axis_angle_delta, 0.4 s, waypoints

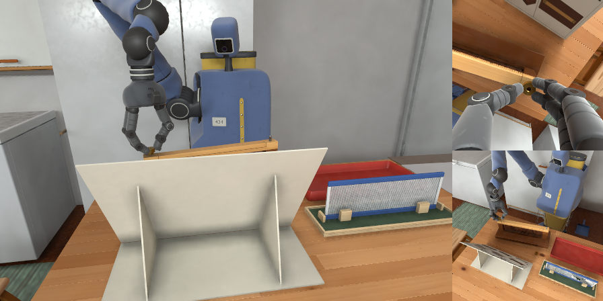R 677 -228 1045, 0 -1 -100, 55 -84 0, 15, tips 0 -20 176, 15 18 177, -15 18 178. Base. Camera 1411 -6 1283, -94 -1 -33, -1 100 -2

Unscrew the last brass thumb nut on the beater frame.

position: 0.0 0.0 0.0; rotation: 0.04 0.02 -1.00 2.0; gripper: 1.8; thumb: 0.0 -0.2 0.0; index: 0.0 0.3 0.0; middle: 0.0 0.2 0.0
